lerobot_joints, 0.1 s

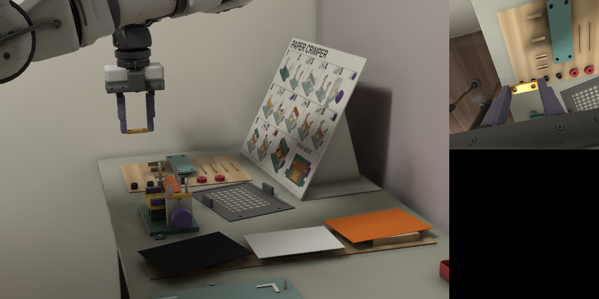R joints -22 99 -101 99 -82 77 23, 415 494 842, -1 1 -100, 99 11 -1, 42. Torso joints 604. Base. Camera 429 -958 1191, 10 96 -27, 99 -12 -3
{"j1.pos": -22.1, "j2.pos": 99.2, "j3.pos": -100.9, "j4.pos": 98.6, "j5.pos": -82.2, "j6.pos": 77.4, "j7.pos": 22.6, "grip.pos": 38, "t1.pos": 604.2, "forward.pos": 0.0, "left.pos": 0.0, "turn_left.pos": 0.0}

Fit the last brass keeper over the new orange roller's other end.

{"j1.pos": -12.8, "j2.pos": 101.1, "j3.pos": -99.9, "j4.pos": 108.5, "j5.pos": -82.0, "j6.pos": 76.8, "j7.pos": 23.1, "grip.pos": 33, "t1.pos": 604.2, "forward.pos": 0.0, "left.pos": 0.0, "turn_left.pos": 0.0}
